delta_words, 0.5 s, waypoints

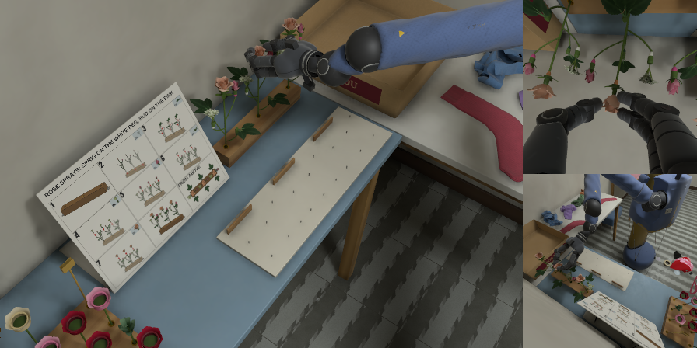R 0 913 1111, -59 40 70, -72 11 -68, 23, tips 0 -24 176, 15 21 178, -15 23 178. Base. Camera 1183, 0 78 62, 100 0 0

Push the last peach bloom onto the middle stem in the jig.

R left 1 down 2 away 1 tipnear 2 tipright 1 close 15t500503499i500497499m500498500 B500500500
